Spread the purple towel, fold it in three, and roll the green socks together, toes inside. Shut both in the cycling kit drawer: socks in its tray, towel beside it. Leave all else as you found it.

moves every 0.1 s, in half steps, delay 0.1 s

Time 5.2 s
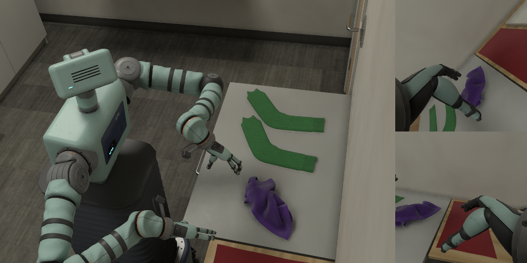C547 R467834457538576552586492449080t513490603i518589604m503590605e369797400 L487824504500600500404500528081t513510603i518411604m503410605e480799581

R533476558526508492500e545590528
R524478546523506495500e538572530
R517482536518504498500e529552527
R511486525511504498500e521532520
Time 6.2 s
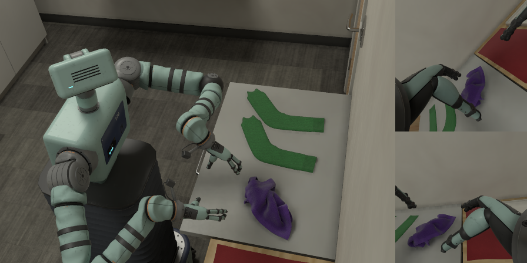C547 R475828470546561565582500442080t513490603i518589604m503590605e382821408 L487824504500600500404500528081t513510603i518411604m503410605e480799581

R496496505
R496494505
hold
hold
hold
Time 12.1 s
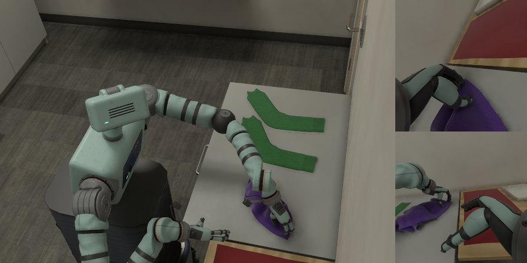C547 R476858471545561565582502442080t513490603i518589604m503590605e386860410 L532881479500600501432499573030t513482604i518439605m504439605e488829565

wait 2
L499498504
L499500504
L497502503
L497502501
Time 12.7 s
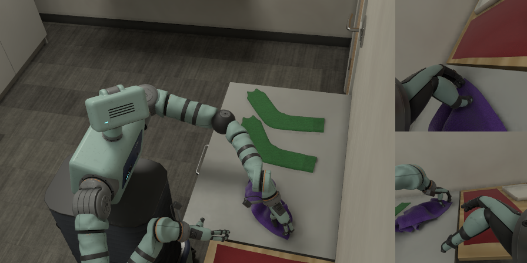C547 R476858471545561565582502442080t513490603i518589604m503590605e386860410 L532881479500600500432500573030t513482604i518439605m504439605e488830565

L497502501
L499502504
L499502504
L499504504
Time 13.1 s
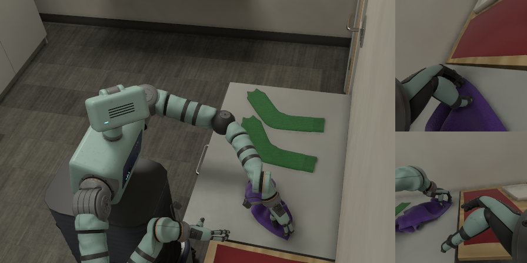C547 R476858471545561565582502442080t513490603i518589604m503590605e386860410 L532883479500600500432500573030t513482604i518439605m504439605e488830565

L497504503
L497504501
hold
Lt500500501
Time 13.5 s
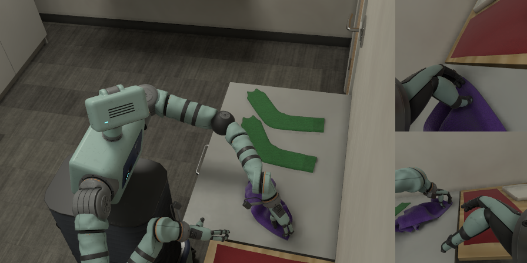C547 R476858471545561565582502442080t513490603i518589604m503590605e386860410 L532884479500600500432500573030t513482604i518439605m504439605e487831564

Lm500500501
hold
Li500500501
L497506503
L497508503t500496499i500502500m500503500
Lt500493500i500506500m500505500
L499508504t500494500m500505500
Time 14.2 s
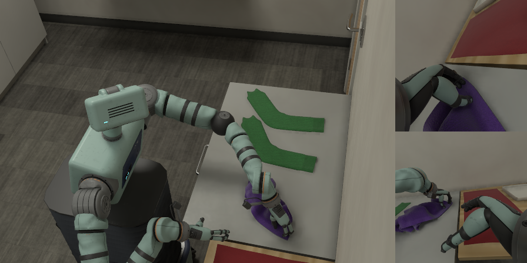C547 R476858471545561565582502442080t513490603i518589604m503590605e386860410 L532884479500600500432500573028t512481605i517440606m503441605e487831564

Lt500495500i500506500m500505500
Lt500494499i500506499m500505500
Li500506499m500505500
Lt501495500i500505500m500504500
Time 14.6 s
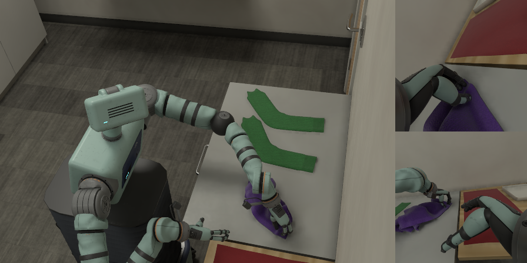C547 R476858471545561565582502442080t513490603i518589604m503590605e386860410 L532884479500600500432500573014t512475604i517449605m503448605e487831564

Lt501496500i500504500m500504500
Lt501496500i500504500m500504500
Lt500495500i500505500m500504501
Lt500494500m500504501
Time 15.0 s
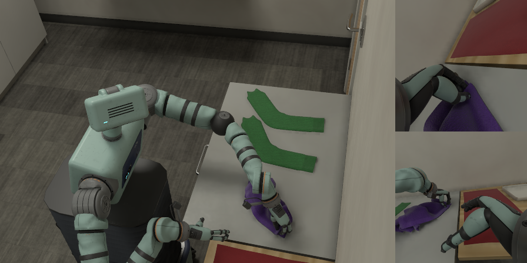C547 R476858471545561565582502442080t513490603i518589604m503590605e386860410 L532884479500600500432500573008t512473605i517453605m503452605e487831564

Lt500499500i500505500m500505500
Li500506499m500506500
Li500506498m500506499
Lt501497499m500502499
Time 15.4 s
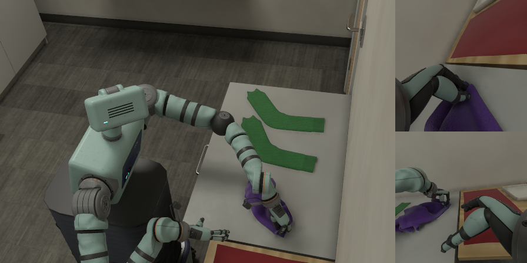C547 R476858471545561565582502442080t513490603i518589604m503590605e386860410 L532884479500600500432500573004t512473605i518457606m503457606e487831564

Lt502484495i499508496m500503497
Lt503473489i498515493m501507496
Lt504465483i498521489m501510495
L499504504m501509495
L498490506
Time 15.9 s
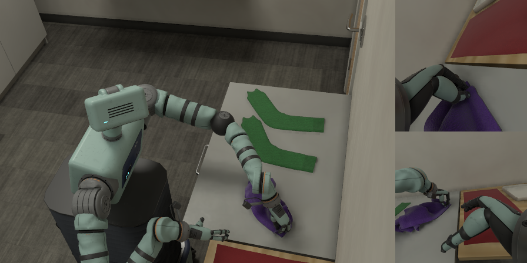C547 R476858471545561565582502442080t513490603i518589604m503590605e386860410 L532884479500600500432500573000t513471605i518458605m504459605e487831564

L497472509m501509495
L494452513t505467483i498522488
L491442514m502509495
L492444512m501510494
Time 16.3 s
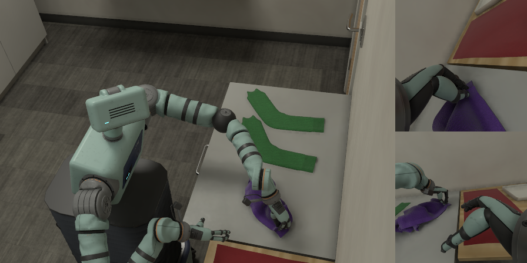C547 R476858471544561565582502442080t513490603i518589604m503590605e386860409 L532879481500600500432500573000t512469604i517458605m504459605e489828567

L494454511
L496474505i497522488
L499492504
hold
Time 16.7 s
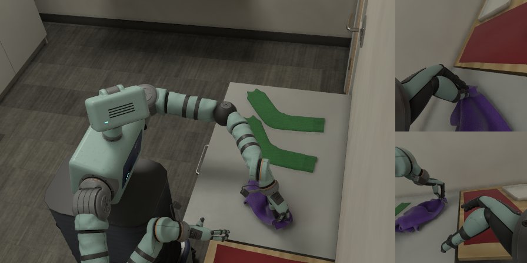C547 R476858471545561565582502442080t513490603i518589604m503590605e386860409 L531870482500600500432500573000t512469604i518458605m502460604e490824570

Lt505467483
Lm502509495
L499494504
R501496503 L496472511496498499500m502510495
R504496501 L495444521495496496500m500511494
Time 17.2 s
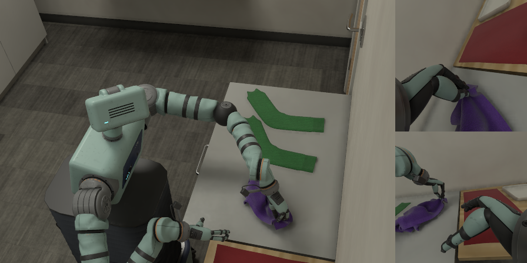C547 R476858471545561565582502442080t513490603i518589604m503590605e387860410 L531869483500600500432500573000t513468605i518459605m505459605e490823571

R505496504 L494420530496494494500
R505496504501498498500t500502501i500498501m500497500 L492404535494492492500i496523487e508450539
R506496502t500508501i500492501m500492500 L493400538494492492500e503446541
R508494503t500511501i500489501m500488500 L493400538494492492500e500450538
